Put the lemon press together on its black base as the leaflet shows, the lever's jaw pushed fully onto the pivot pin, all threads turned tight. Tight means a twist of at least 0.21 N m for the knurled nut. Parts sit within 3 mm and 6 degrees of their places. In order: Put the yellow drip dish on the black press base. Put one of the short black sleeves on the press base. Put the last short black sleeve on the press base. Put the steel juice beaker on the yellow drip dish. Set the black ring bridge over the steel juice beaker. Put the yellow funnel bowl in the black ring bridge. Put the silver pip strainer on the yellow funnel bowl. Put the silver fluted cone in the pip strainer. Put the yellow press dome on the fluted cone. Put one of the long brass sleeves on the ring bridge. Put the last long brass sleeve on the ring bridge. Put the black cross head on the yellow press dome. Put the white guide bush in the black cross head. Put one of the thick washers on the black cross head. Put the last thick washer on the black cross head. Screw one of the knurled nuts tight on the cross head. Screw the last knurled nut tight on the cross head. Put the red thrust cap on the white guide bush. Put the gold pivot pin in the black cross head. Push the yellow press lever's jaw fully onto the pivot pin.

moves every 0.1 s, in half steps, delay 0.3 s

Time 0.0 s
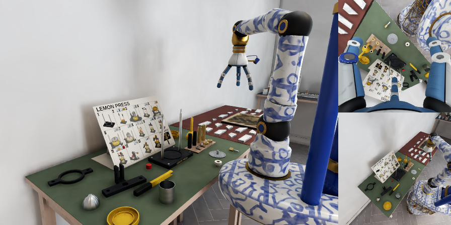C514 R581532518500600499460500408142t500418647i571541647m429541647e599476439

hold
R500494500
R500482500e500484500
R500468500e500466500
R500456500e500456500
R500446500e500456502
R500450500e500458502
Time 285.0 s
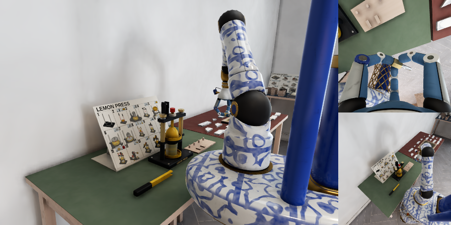C514 R574574533500600499600500507015t500489632i516509632m485508632e556471466

R452486497498416502500
R452486497500418502500i493498496
R452486495500418502500t500502499
R452486495498416502500
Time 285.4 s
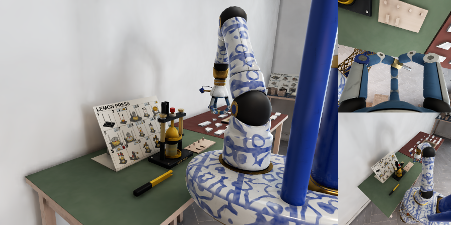C514 R564571532500600498576501565015t500488631i516509631m485508632e556469463

R452486497498416502500
R452486497500416502500e509498495
R454484495499416504500e509498497
R454484495497418504500e502498498
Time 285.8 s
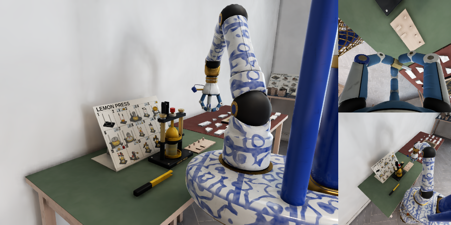C514 R553568531500600497522503597015t500488631i516509631m485508632e555467461

R452486495498418502500e500500502
R452486497499416504500
R452486497499416504500
R452486495497416504500
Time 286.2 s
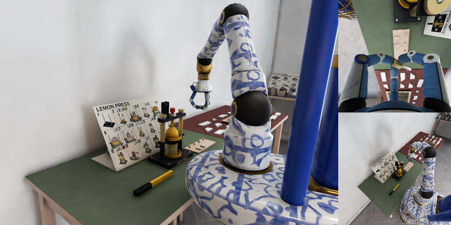C514 R543565530500600496461504592015t500488631i516509631m485508632e556467460

R452486495497416504500m508498496
R454486495499418504500
R452486495499418504500
R452486495499416504500
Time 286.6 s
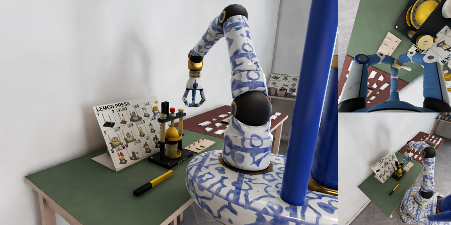C514 R532562530500600495413503550015t500488631i516509631m485508632e556467461

R452486497499416504500
R452486497499416506500
R452486495497416506500
R454486495497420504500
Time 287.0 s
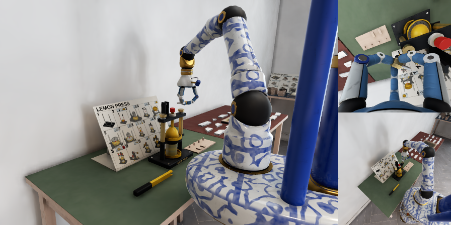C514 R522559529501600495401500489015t500488631i516509631m485508632e555468462

R458490496499426504500
R472506498499450504500
R488520498500476502500
R496518499
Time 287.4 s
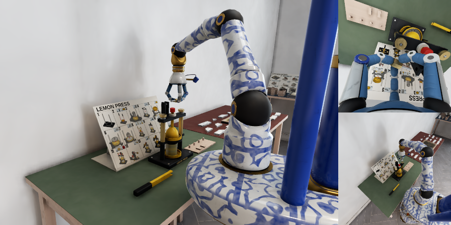C514 R512556528501600493426496433015t500488631i516509631m485508632e554471465

hold
hold
hold
hold
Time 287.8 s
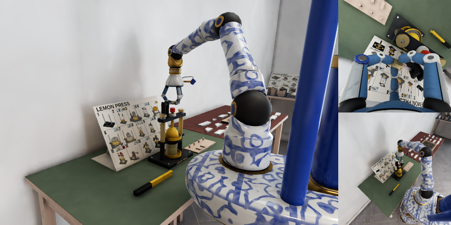C514 R509559527501600493438495421015t500488631i516509631m485508632e553473467

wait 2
R493500495503498505500
R485500490505496509500m508498495
R486500488
R489500490e506498499
R495500493500500502500t500502500
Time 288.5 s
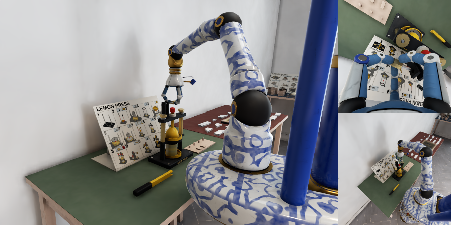C514 R508559527499600494439495421015t500488631i516509631m485508632e553472467

hold
hold
Rt500502499i493497496
hold
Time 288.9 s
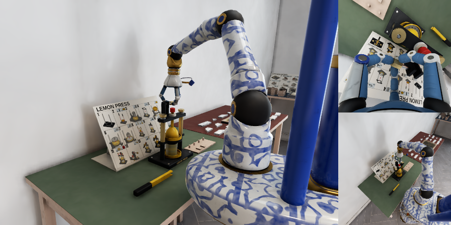C514 R506559525496600496440494420015t500488631i516509631m485508631e555471466

hold
R495498493
R488498486
R486498484
R488500484
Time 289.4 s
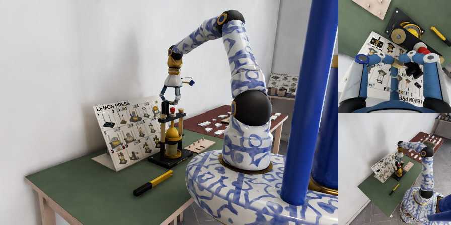C514 R506559525496600495440494421015t500488632i516509631m485508632e555471466

R488500486
R490498486
R493498491
hold
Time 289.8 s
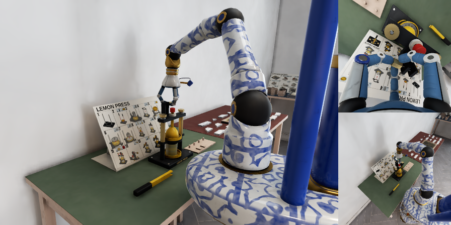C514 R503559522496600496440494420015t500488632i516509632m485508632e554470464

Rm508499496
hold
hold
Rt500501499i496499498m504499498
Rt500499500i499500500m501500500
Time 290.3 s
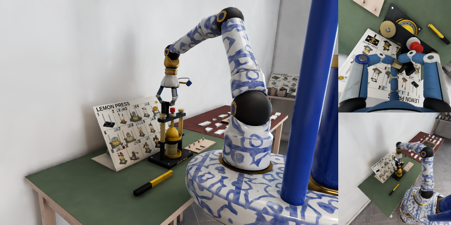C514 R502559520496600496440494421015t500488632i516508632m485508632e553469463

R500496500i501500500m499500500
R500492500t500498500i501501500m499501500
R500474500t500498500i502501500m498502500
R500456498t500497500i502502500
R500450498t500491500i506504500m495504500
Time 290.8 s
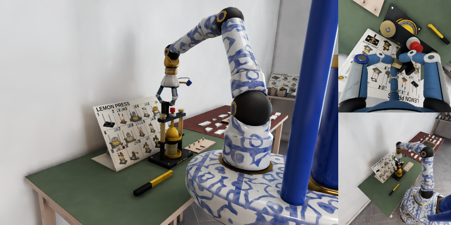C514 R502559520496600495440494420018t500487632i517509632m483508632e553469463

R500456500i504503500m496503500
R500474502t500494500i502502500m498502500
Ri499500500
hold
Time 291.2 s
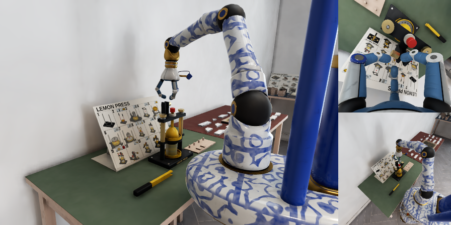C514 R502550520496600496440494420028t500480632i521511632m480511632e554467461

hold
Rt500499501i500500501m500500501
Rt500493506i505503506m494503506
Rt500477514i521512514m479512514
Rt500457515i533520515m466519515
Rt500455507i538522508m462522508
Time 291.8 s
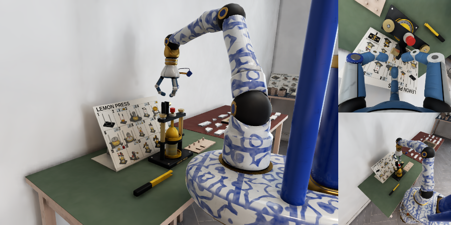C514 R502548520496600495440494420032t500476632i521512632m479512632e554467460

Rt500469500i526515501m474515501
R500498500t500483497i517510497m483510497
hold
Ri505503499
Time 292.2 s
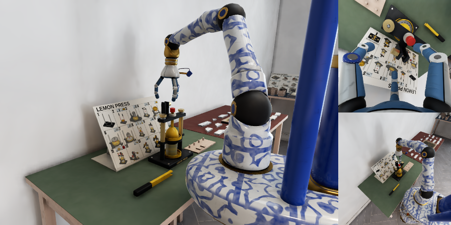C514 R502548520496600495440494420110t500435649i554531649m446531649e554467460

hold
Rt500502500i499499500m501500500
R498502488500508500500t500512500i493496500m506497500
R496506473500518498500t500513500i490494500m511494500
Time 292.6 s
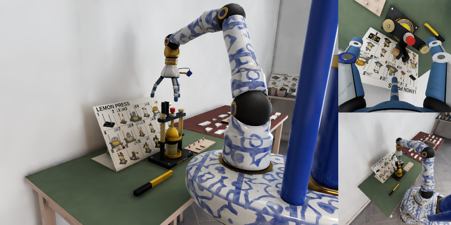C514 R502547520496600495440494420142t500418646i570541646m430540647e554467460

R491512450498530498500t500511500i490494500m510494500
R486516429498544498500t500507500i490494500m510494500
R481522410501558496500t500505500i490494500m510494500
R479524396501566496500t500504500i490495500m510494500
